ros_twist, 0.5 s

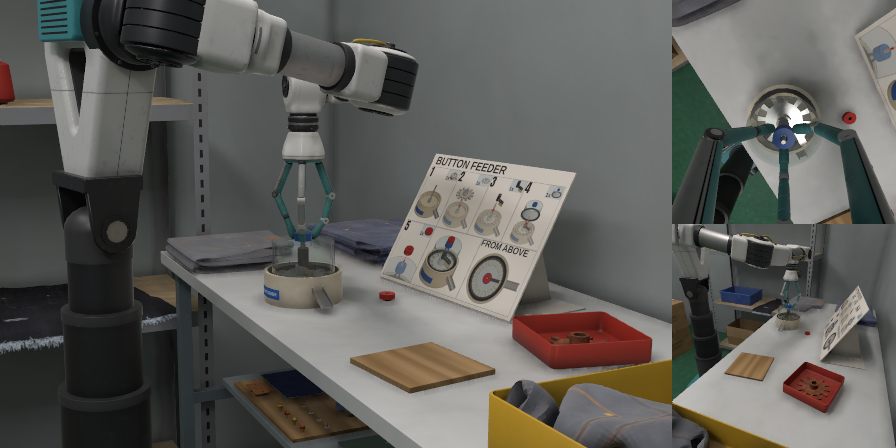R 488 148 131, -2 -2 -100, 36 -93 1, 32, tips 0 -22 199, 18 11 199, -21 12 200. Base. Camera -540 -1317 467, 59 79 -17, 80 -60 0

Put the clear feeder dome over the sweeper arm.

twist: {linear: {x: 0.007, y: -0.006, z: 0.071}, angular: {x: 0.00, y: 0.00, z: 0.01}}
gripper: {position: 0.045}
thumb: {thumb_x: 0.000, thumb_y: -0.009, thumb_z: 0.001}
index: {index_x: 0.014, index_y: 0.007, index_z: 0.001}
middle: {middle_x: -0.007, middle_y: 0.004, middle_z: 0.000}
cmd_vel: {linear: {x: 0.000, y: 0.000}, angular: {z: 0.000}}
